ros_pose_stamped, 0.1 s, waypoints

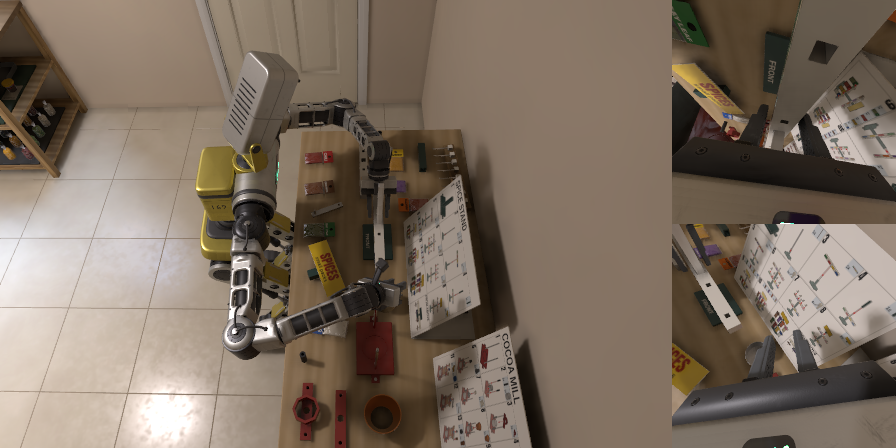R 445 -353 217, 55 52 -66, 83 -44 34, 26. L 419 -53 120, -2 -58 -82, 100 -3 0, 44. Base. Camera 310 -916 1402, -2 54 -84, 100 -2 -4
right_pose: {position: {x: 0.4453, y: -0.3531, z: 0.2170}, orientation: {x: -0.744, y: -0.524, z: -0.410, w: 0.058}}
right_gripper: {position: 0.0261}
left_pose: {position: {x: 0.4191, y: -0.0526, z: 0.1204}, orientation: {x: 0.684, y: 0.663, z: -0.219, w: 0.210}}
left_gripper: {position: 0.0437}
base: {forward: 0.0000, left: 0.0000, turn_left: 0.000}

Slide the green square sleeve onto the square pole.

right_pose: {position: {x: 0.4454, y: -0.3524, z: 0.2169}, orientation: {x: -0.744, y: -0.524, z: -0.410, w: 0.058}}
left_pose: {position: {x: 0.4206, y: -0.0386, z: 0.1375}, orientation: {x: 0.685, y: 0.665, z: -0.216, w: 0.207}}
